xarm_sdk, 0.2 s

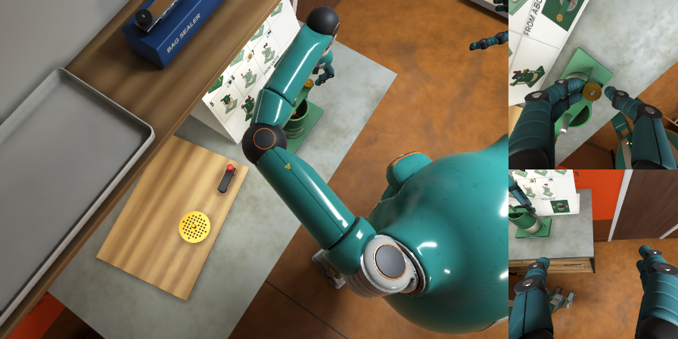R 319 -375 313, 66 25 -71, 35 -94 0, 126, tips 0 -75 146, 12 74 147, -12 74 147. L 515 3 158, -1 -1 -100, -58 -81 1, 33, tips 0 26 145, 12 -24 147, -12 -24 147. Base. Camera 159 435 1048, 25 -17 -95, -58 -81 -1
right.set_servo_cartesian([319.5, -374.7, 312.5, -179.6, -45.1, 19.9])
right.set_gripper_position(850)
right.move_thumb(0.0, -74.9, 145.6)
right.move_index(11.5, 73.7, 146.7)
right.move_middle(-11.5, 73.7, 146.7)
left.set_servo_cartesian([514.6, 2.9, 157.9, 179.4, 0.2, -35.8])
left.set_gripper_position(220)
left.move_thumb(0.0, 25.5, 145.4)
left.move_index(11.5, -24.2, 146.6)
left.move_middle(-11.5, -24.3, 146.6)
base.move(0.0, 0.0, 0.0)

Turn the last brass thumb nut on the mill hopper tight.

right.set_servo_cartesian([319.4, -375.0, 312.4, -179.6, -45.1, 19.9])
right.move_index(11.5, 73.6, 146.8)
right.move_middle(-11.5, 73.6, 146.8)
left.set_servo_cartesian([515.8, 3.2, 157.9, 179.4, 0.2, -5.6])
left.set_gripper_position(222)
left.move_thumb(0.0, 25.2, 145.3)
left.move_index(11.5, -23.5, 146.5)
left.move_middle(-11.5, -24.4, 146.5)
base.move(0.1, 0.0, 0.0)
